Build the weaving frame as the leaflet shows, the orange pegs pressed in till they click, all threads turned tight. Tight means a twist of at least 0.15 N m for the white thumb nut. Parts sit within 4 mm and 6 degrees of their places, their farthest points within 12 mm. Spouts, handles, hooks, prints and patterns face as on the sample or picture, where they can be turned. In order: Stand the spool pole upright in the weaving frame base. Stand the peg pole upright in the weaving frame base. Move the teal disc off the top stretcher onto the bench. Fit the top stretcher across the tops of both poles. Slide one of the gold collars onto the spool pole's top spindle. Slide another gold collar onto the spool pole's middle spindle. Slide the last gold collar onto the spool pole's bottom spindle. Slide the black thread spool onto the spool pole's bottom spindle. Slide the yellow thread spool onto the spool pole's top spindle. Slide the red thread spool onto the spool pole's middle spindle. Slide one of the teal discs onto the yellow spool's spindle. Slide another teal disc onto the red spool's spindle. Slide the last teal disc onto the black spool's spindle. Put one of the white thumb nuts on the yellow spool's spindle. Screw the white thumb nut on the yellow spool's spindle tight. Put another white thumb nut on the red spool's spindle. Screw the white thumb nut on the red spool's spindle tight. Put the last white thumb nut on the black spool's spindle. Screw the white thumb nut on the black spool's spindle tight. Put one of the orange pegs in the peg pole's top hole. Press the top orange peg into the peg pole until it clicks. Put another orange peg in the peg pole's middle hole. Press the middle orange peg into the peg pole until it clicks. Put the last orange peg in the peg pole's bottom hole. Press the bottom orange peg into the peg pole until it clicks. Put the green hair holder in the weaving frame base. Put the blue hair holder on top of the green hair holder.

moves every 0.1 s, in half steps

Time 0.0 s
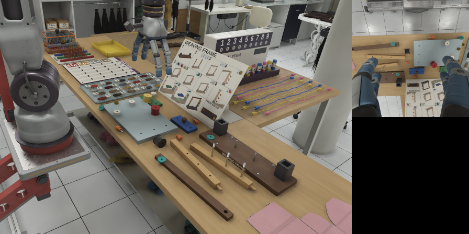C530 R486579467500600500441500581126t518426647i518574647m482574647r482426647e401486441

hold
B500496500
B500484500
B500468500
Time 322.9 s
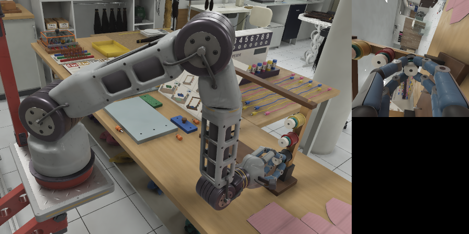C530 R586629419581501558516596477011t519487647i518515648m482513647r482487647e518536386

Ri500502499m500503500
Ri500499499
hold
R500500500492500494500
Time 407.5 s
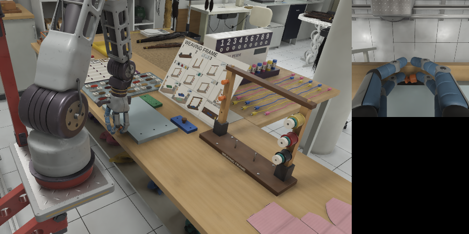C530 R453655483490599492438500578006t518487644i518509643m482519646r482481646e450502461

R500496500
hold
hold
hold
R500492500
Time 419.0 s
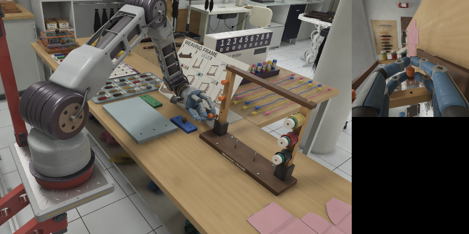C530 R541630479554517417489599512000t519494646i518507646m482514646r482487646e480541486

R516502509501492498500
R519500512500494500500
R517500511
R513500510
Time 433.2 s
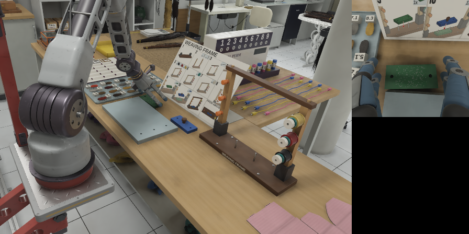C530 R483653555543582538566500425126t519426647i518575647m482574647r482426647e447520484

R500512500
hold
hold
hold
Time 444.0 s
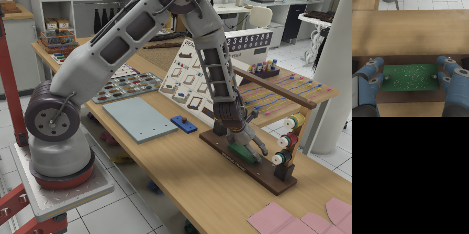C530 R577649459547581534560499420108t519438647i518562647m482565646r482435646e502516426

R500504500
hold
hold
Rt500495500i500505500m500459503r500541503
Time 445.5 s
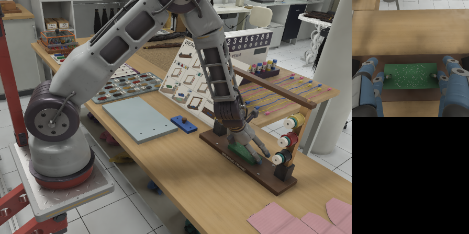C530 R576649458546582535560500420126t519426647i518574647m482566650r482434650e502515425

Rm500485502r500511502
R501506503m500486503r500510502
R502502501m500488502r500508501
R498492499m500489502r500506501
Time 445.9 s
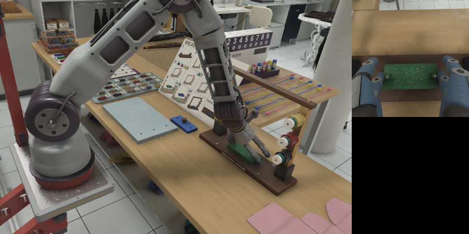C530 R576649458546582535560500420126t519426647i518574647m482566649r482434649e502515425

R493478495m500491502r500505501
R480466485m500492502r500503501
R464462472m500494502r500501500
R449460466m500495501r500499500
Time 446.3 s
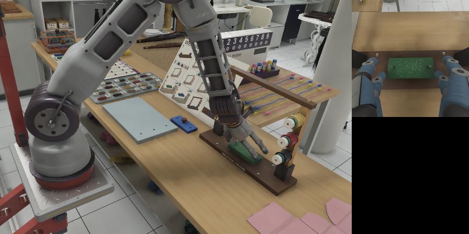C530 R571642455547581535560499420126t519426647i518574647m482562650r482435650e496510423

R438464468m500506498r500494498
R425472487501502503500m500511497r500492498
R418476516m500511497r500493498
R412482546501502503500m500507498
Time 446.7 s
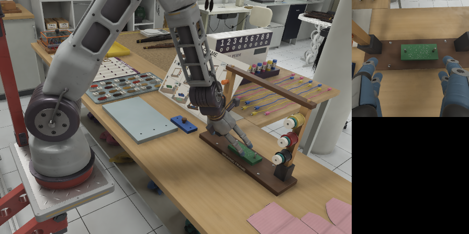C530 R555636454547581534559500419126t519426647i518574647m482572648r482427648e484501421

R409488564503502503500r500498499
R414496579
R419500588502498501500
R427506593499496502500
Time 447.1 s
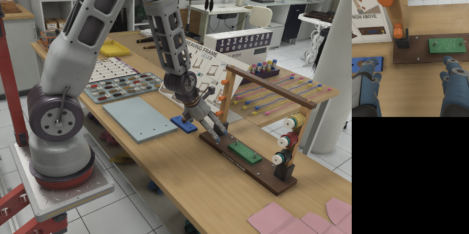C530 R536635471546582535559501419126t519426647i518574647m482574647r482426647e474497429

R437510600499496502500
R448516606500496500500
R457520610
R468524606
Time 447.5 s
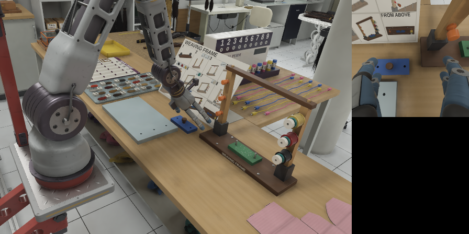C530 R526638493546582535561500421126t519426647i518574647m482574647r482426647e470500443

R476526600
R485520578
R491512548
R497504523
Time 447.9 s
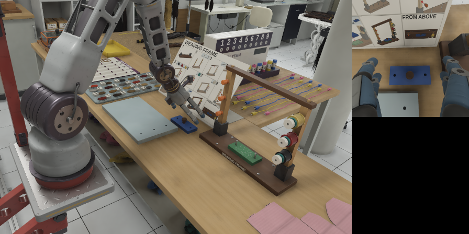C530 R523642507546582535561500421126t519426647i518574647m482574647r482426647e469505454

R499502508
hold
hold
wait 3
R501500498
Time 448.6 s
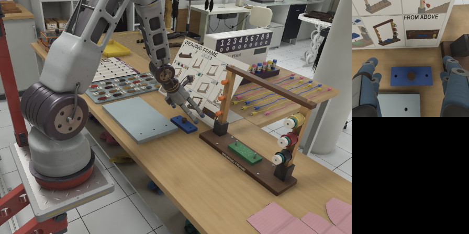C530 R523642508546582535561500421126t519426647i518574647m482574647r482426647e469505455

hold
hold
hold
R500508500
R500520500
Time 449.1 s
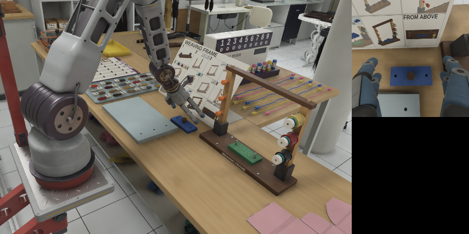C530 R523643508546582535561500421126t519426647i518574647m482574647r482426647e470505455

R500534500
R500544500
R500544500
R500532500
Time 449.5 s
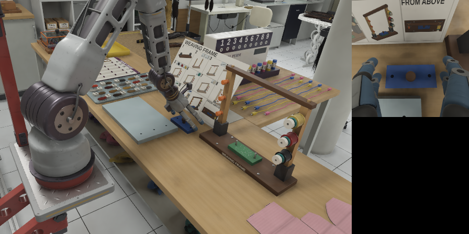C530 R523651508546582535561500421126t519426647i518574647m482574647r482426647e474511460

R500518500
R500512500
hold
hold
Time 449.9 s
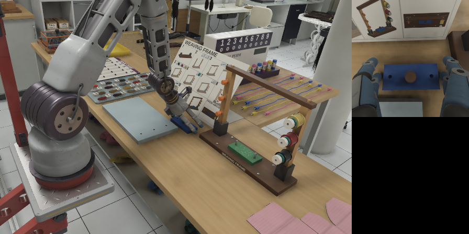C530 R523654508546582535561500421126t519426647i518574647m482574647r482426647e476513462

hold
Rt500504500i500497500m500497500r500503500
Rt500507500i500493500m500493500r500507500
Rt500509500i500490500m500491500r500509500
Rt500504501i500498501m500499501r500502501
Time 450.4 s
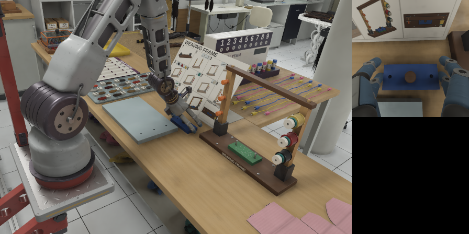C530 R523654508546582535561500421115t519434647i518565647m482567647r482433647e476513462

Rt500505502i500491503m500491503r500510503
Rt500511503i500481504m500479504r500521504
Rt500517502i500472503m500470503r500529503
Rt500514501i500478501r500528503
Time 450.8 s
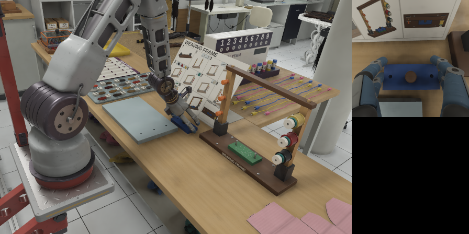C530 R523654507546582535561500421081t519448650i518545651m482566648r482436648e476513462

Ri500487500
Ri500495500
Rt500484497i500522496m500494498r500505498
Rt500486497i500525496m500495498r500503498
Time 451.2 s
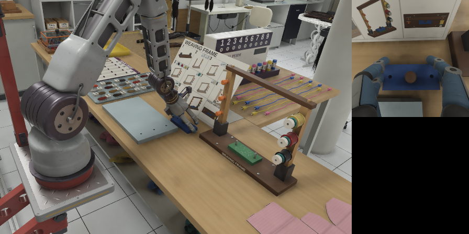C530 R523654508546582535561500421087t519444649i518547650m482566646r482435647e476513462

Rt500489497i500521496m500494498r500504498
Rm500493500r500506500
Rm500492501r500507500
Rr500508501
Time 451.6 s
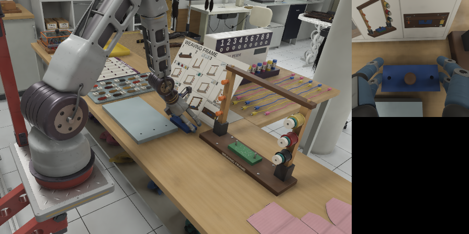C530 R523654508546582535561500421108t519438647i518562647m482566645r482434644e476513462

Rm500491502r500509502
Rm500490502r500510502
Rm500490503r500511503
Rm500489503r500512503
Rm500488503r500512503
Rm500487503r500513503
Rr500514503
Rm500486503
R500498500m500485503r500515503
R500490500m500484503r500515503
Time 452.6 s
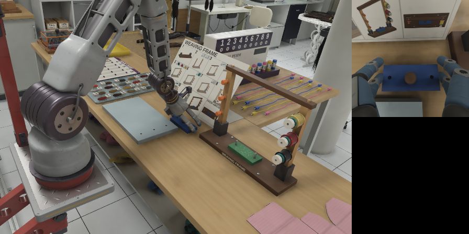C530 R523654508546582535561500421108t519438647i518562647m482566646r482435646e476513462

R500480500m500484503r500516503
R498466495m500483503r500517503
R497452486499500502500m500482503r500518503
R495442464
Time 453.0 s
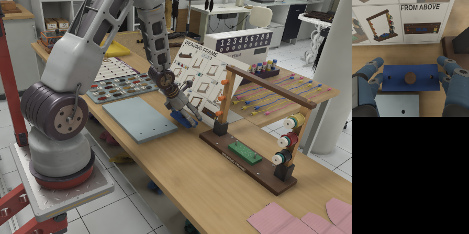C530 R523645505545582535561500421108t519438647i518562647m482565646r482435646e472508457

R494444435m500481503r500519503
R497450412501500503500m500480503r500520503
R504456400
R515462396502502501500m500479503r500521503
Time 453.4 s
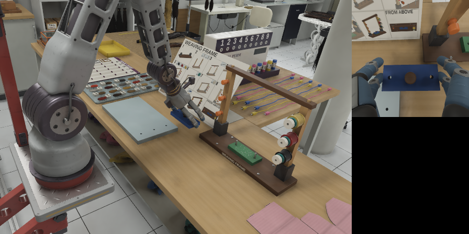C530 R523635487544582536561502421108t519438647i518562647m482565646r482435646e466498441

R527468397502506501500m500478503r500522503
R545476402502508501500
R561484408502506501500m500477503r500523503
R578494422500504500500r500524503
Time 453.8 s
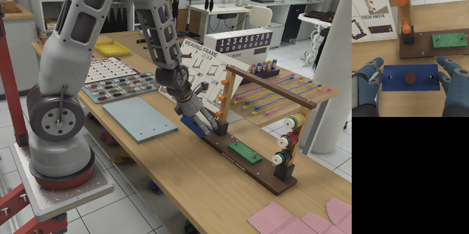C530 R533630467545582536557505418108t519438647i518562647m482565646r482435646e467494427

R588502432498504499500m500476503
R598508445496502498500m500475503r500525503
R604514456495498496500
R602520466495496496500m500474503r500526503
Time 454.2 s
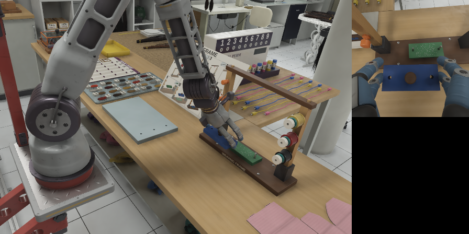C530 R554633456546582535558503418108t519438647i518562647m482565646r482435646e479498422

R596520477495496496500m500473503r500527503
R576516484
R545510490497498497500m500472503r500528503
R521504496m500471503
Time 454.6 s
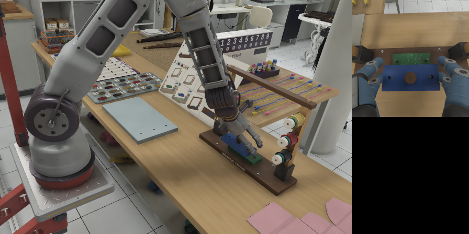C530 R568637453546582534559500420108t519438647i518562647m482565646r482435646e489505420

Rr500529503
Rm500470503
Rm500470502r500530503
Rm500469502r500531502
hold
Rm500468502r500532502
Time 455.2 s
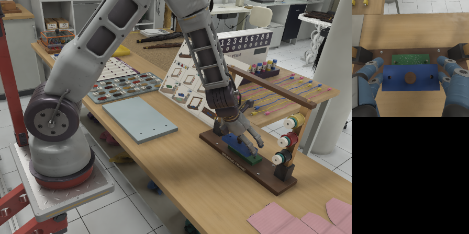C530 R568637453547582534559500420108t519438647i518562647m482565646r482435646e490505421

hold
R499498502m500467502r500533502
Rr500534502
Rm500466502
Rm500465501r500535501
hold
R506502502m500464501r500536501
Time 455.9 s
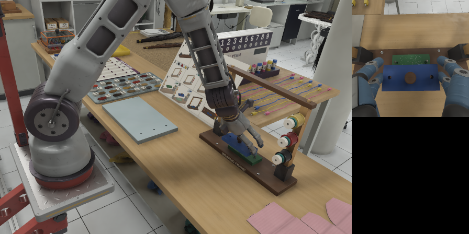C530 R568636453547582534559499420108t519438647i518562647m482565646r482435646e490505421

R512502507499500502500
R522502515499498502500m500463501r500537501
R530502521
R533506520m500462501r500538501
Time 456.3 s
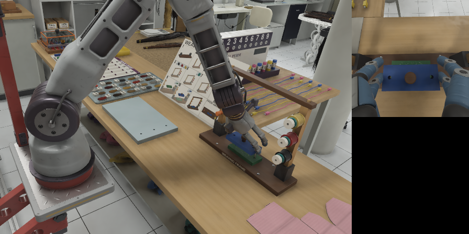C530 R573637457545582534560500420108t519438647i518562647m482565646r482435646e492507422

R529506518499500502500
R519510512m500461500r500539500
R508514506
R502516501r500540500
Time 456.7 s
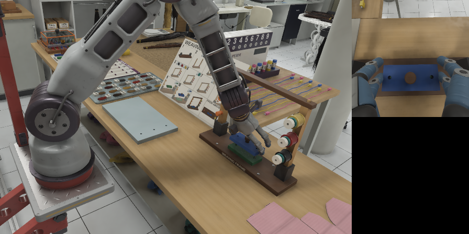C530 R577640459545583534560500420108t519438647i518562647m482565646r482435646e496510424

R500514500500498500500m500460500
R498512499
R500516500r500541500
R500520500
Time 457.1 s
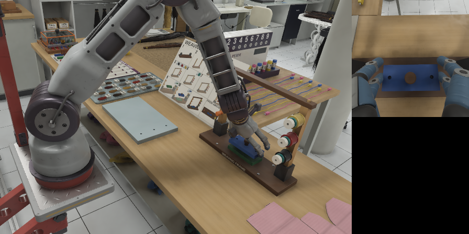C530 R577643459544583534561500421108t519438647i518562647m482565646r482435646e498512424

R500522500m500459500
R498518499r500542500
R498512499
R500506500m500458500
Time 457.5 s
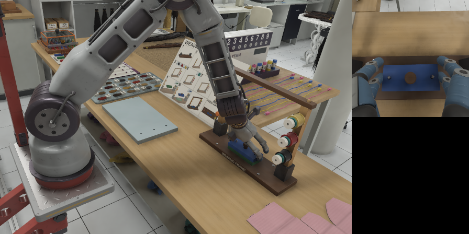C530 R577646459545583534561500421108t519438647i518562647m482565646r482435646e500514425

Rr500543500
hold
Rm500457500
Rt500497500i500503500m500459502r500541502
Rt500494500i500506500m500463504r500538504
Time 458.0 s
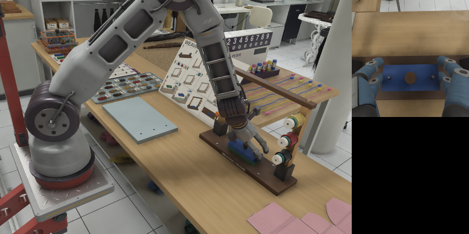C530 R577647459544583535561501421109t519437647i518563647m482565646r482435646e500514425

Rt500491500i500509500m500467506r500534506
Rt500491500i500509500m500470508r500529508
Rm500472508r500527508
Rm500474507r500525507
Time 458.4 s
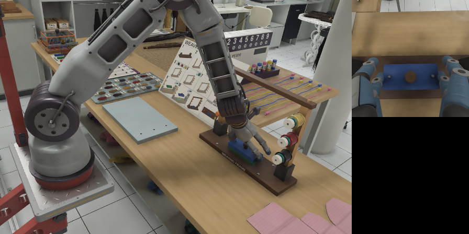C530 R576646458544583535561501421126t519426647i518574646m482566650r482435650e500514425

Rm500475505r500524505
Rm500477505r500522505
Rm500478504r500521504
Rm500480504r500519504
Rm500482503r500517503
Rm500484503r500516503
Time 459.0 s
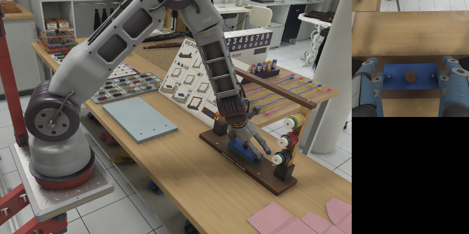C530 R576646458544583534561500421126t519426647i518574647m482566650r482434650e500513425

Rm500485503r500514503
Rm500487503r500512503
R502502501m500488502r500511502
R500498500m500490502r500509502
R496486498m500491502r500508502
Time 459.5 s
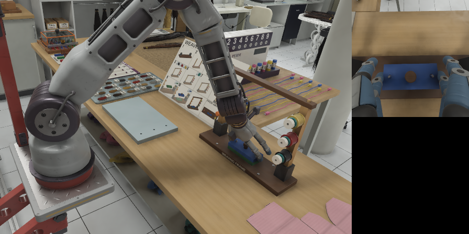C530 R576646459544583534561500421126t519426647i518574647m482566649r482434649e500513425

R490474494m500493501r500506501
R477466482m500494501r500505501
R462464471m500496501r500503500
R451464462m500498501r500501500
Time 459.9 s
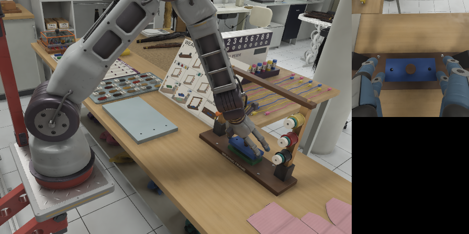C530 R572640455545583534561500421126t519426647i518574647m482564649r482436650e494508422

R444468458m500505499r500495499
R440474456m500509497r500491497
R438478455m500509497r500492497
R438482455r500494498
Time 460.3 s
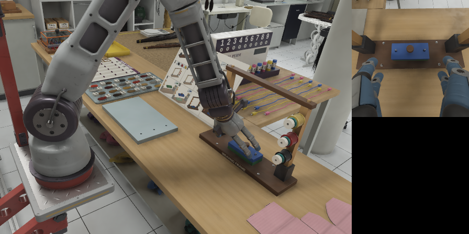C530 R559633446545583534561500421126t519426647i518574647m482571648r482429647e483500416

R438482455r500497499
R441486459
R448488464
R465492475
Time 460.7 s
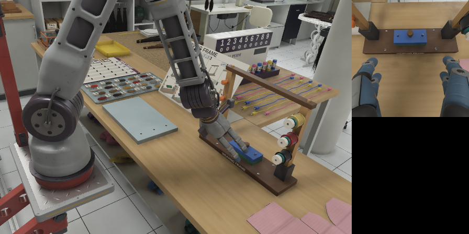C530 R547630437545582534561500421126t519426647i518574647m482574647r482426647e473495411

R480496485
hold
hold
hold
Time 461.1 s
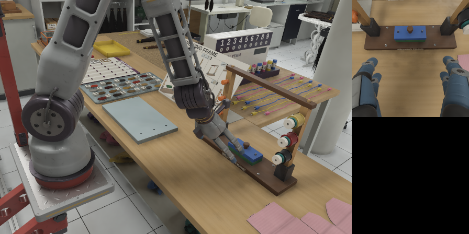C530 R544629435545583534561500421126t519426647i518574647m482574647r482426647e471494410

R500500500
hold
hold
hold
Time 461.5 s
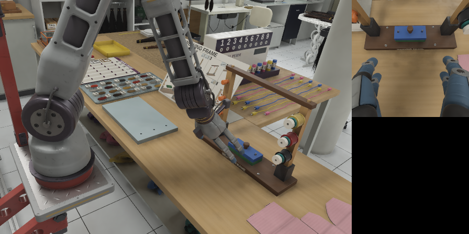C530 R544629435545583534561500421126t519426647i518574647m482574647r482426647e471494410

hold
hold
hold
hold
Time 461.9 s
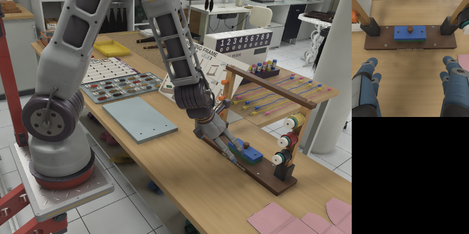C530 R544629435545583534561500421126t519426647i518574647m482574647r482426647e471494410

done
